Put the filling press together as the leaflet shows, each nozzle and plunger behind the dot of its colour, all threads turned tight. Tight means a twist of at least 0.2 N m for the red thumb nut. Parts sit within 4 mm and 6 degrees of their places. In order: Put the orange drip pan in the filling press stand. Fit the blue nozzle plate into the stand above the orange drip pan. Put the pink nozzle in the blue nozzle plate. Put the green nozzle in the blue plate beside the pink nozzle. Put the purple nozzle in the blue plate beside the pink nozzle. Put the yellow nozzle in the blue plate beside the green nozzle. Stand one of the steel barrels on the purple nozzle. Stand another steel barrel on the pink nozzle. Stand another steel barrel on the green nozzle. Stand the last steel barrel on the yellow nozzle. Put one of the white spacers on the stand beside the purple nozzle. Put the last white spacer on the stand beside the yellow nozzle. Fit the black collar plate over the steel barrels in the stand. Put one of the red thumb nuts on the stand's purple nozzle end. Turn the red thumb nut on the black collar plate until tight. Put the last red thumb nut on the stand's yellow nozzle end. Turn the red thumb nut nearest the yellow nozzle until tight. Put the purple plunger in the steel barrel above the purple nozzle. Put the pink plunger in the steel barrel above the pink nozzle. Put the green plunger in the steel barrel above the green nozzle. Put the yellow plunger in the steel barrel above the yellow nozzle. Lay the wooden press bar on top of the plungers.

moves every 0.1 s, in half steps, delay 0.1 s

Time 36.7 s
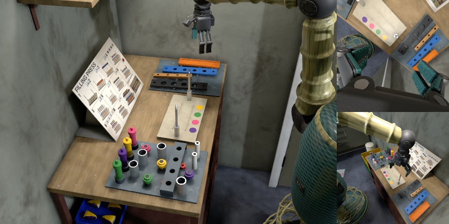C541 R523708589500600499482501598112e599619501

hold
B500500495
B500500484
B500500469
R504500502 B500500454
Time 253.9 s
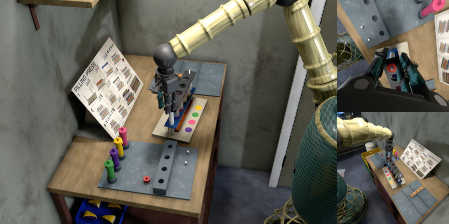C541 R486737526499600500437500578031e592635557

R548500533498496499500
R534498530500496500500
R510498524501494498500
R486498509499494497500
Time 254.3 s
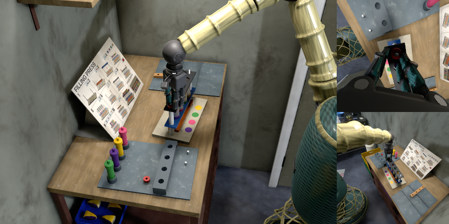C541 R493737532499600500434499575030e600634563

R469502486499494497500
R470502475500494500500
R484500480502494501500
R499500488
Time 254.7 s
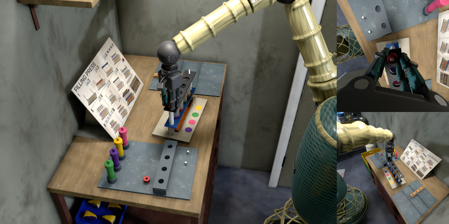C541 R488737530500600499430501572030e595636563

hold
R501500498499500502500
hold
hold
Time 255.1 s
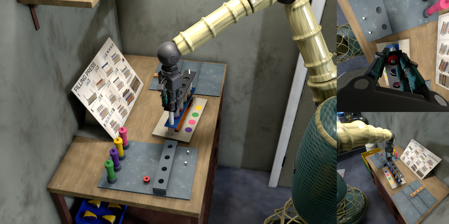C541 R489737529500600500430500571030e595636563

R501498498500500500483
hold
hold
hold
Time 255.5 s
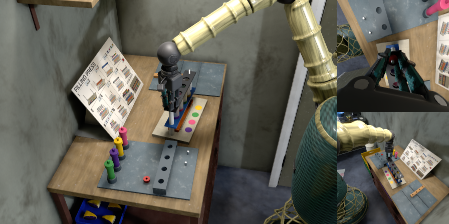C541 R488737529500600500429500571021e595636563

R501500498500504500500
R501500498500514500500
R501500498500520500500
R501500498500522500500
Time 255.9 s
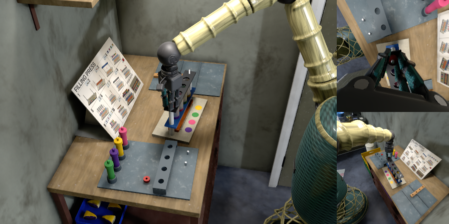C541 R488737529500600500434500575021e595635562

R500500500500524500500
R500500500500524500500
R501500498500524500500
R500500500500492500500
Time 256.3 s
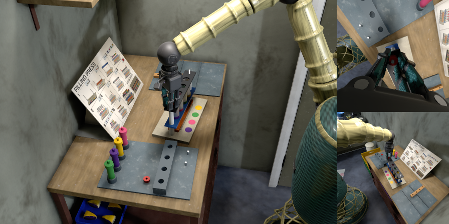C541 R488737529500600499447500585021e596634558

R500500500500484500500
hold
hold
hold
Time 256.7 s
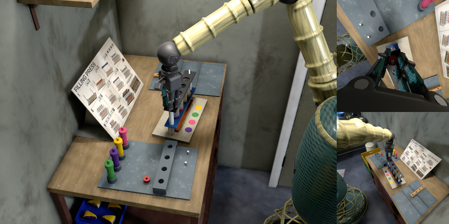C541 R489737529500600500443500582021e596634558

R500500500500512500500
R500500500500524500500
R500500500500520500500
hold
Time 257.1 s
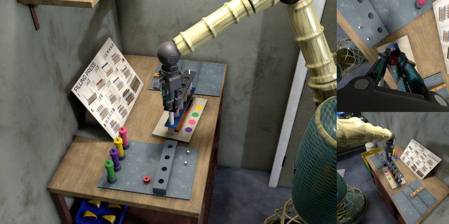C541 R489737529499600499451500587021e596633556

hold
R500500500500504500513
hold
hold
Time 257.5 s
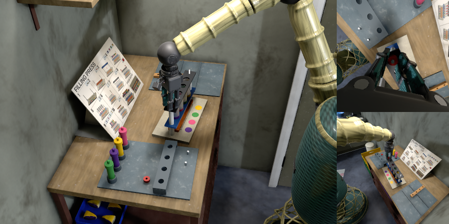C541 R488737529499600499452500588033e596633556

hold
hold
hold
R501476498
R499454497
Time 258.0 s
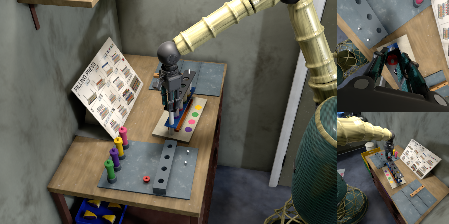C541 R489736529500600499453500588034e596633556

R497454489500502500500
R492470477500506500500
R479492450500514500500
R470510425500520500500
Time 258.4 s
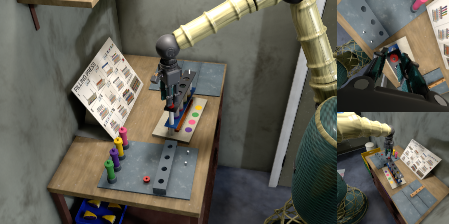C541 R487728526499600499456500590034e598631553

R463520408501524498500
R460524401500526500505e449512421
R459534403500526500500e450516424
R463544408499526502500e450520424
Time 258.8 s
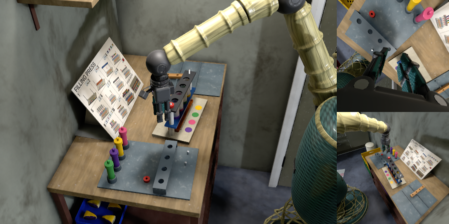C541 R479733505500600500474500596039e588632537

R465556413499524502500
R466564419499522502500
R467572421500522500500
R470574425500520500500
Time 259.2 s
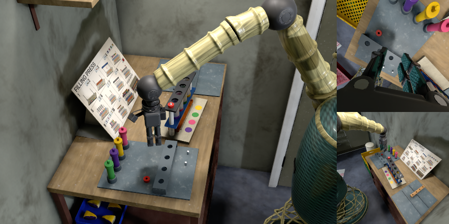C541 R471745487500600500492500600039e577638520

R471574428499520502500
R472572433499518502500e453544461
R481566451499512502500e455540492
R489558474499508502500e467530498
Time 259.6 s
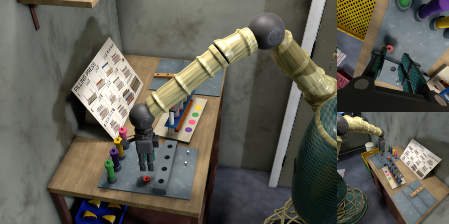C541 R464762471500600500506500600039e566647507

R497540489
R500524496
hold
hold
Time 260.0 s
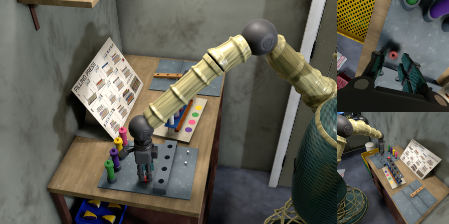C541 R463770469500600500509500600039e561652506

R502500501
hold
hold
hold
hold
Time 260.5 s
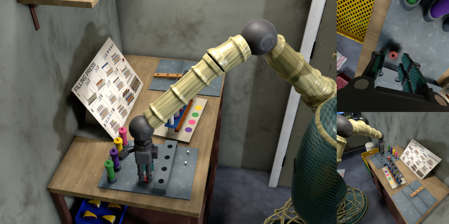C541 R463770469500600500508500600039e560652506

hold
R497518501498502499500
R497534501e479518514
R497536501e478518520
R499528502e483514518
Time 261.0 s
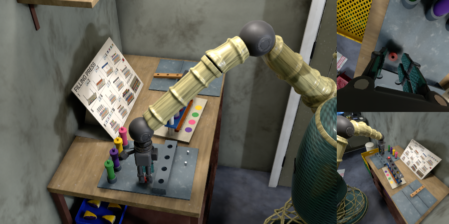C541 R463772469500600499509501600039e558654507

R500518500e490508510
R500510500e494504503
R500506500e497502501
Re500502500
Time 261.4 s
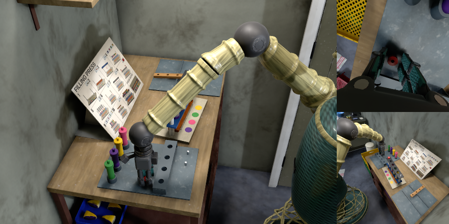C541 R463778469500600499509501600039e556656510

hold
R500498500500500500479
hold
hold
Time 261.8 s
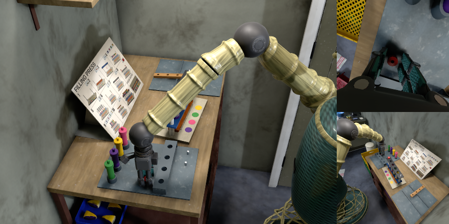C541 R463779469500600499509501600039e556656510

hold
hold
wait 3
R502476501
R503450506
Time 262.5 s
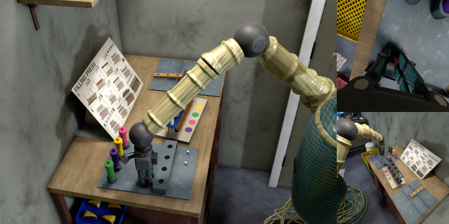C541 R463778469500600499509501600022e556656510

R513428527
R519422549
R524426565
R528434574
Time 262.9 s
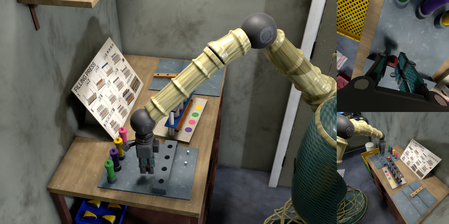C541 R465765475499600499509501600022e563649514

R530438575e549462558
R531438578e549464558
R530440580e550468554
R529438577e552470551
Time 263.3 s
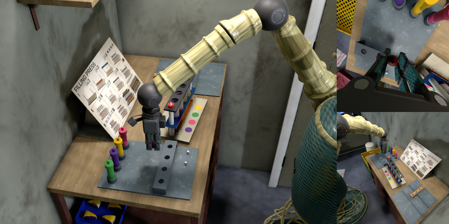C541 R472750491499600499509501600022e574640527

R530438575e553472549
R531438578e552474548
R530438580e553478549
R531442578e552482546
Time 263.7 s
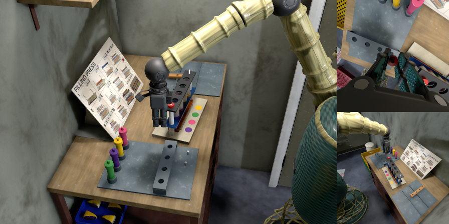C541 R479737509499600499509501600022e586634538

R532448580e552484548
R534456586e551488550
R535470591e548492550
R536482594e545496551
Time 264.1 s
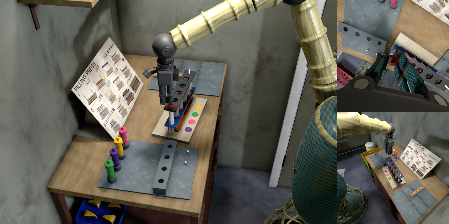C541 R486725527499600499509501600022e598630550

R537494592e544498553
R538504595e540502553
R538510595e538504552
R538512595e539508550
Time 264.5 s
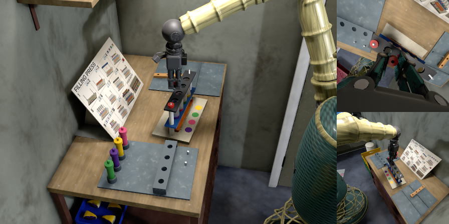C541 R494724548500600498509502600022e608630562

R539512593e539510550
R539512593e537510549
R535510591e536510547
R534510586e534512543
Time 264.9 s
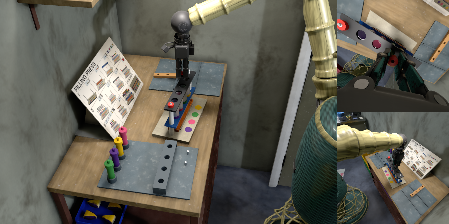C541 R502726566500600498509502600022e617632574

R528510571e528512533
R522506552e520508522
R513502532e513504514
R507500517e507502508
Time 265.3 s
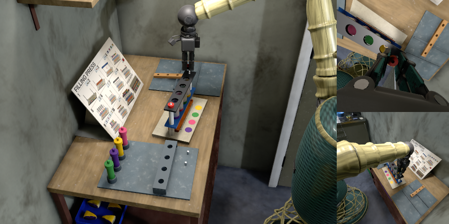C541 R509729585500600498509502600022e623635582

R503502506e503500504
hold
hold
hold
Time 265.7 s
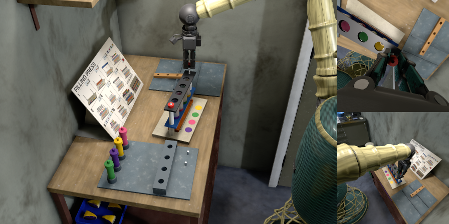C541 R510729588500600499509501600022e624635583

R500498500
hold
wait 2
R499502497
R501506498502500501500
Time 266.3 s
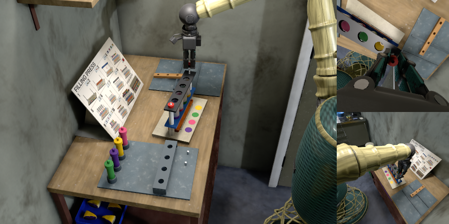C541 R510729588500600499509501600022e624635583

R501510498
R501510498
R500510500
R500510500
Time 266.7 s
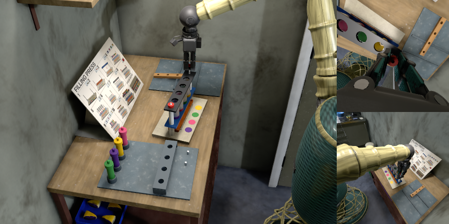C541 R510731588499600500509500600022e624635583

R501510498
R501512498
R500514500
R500512500
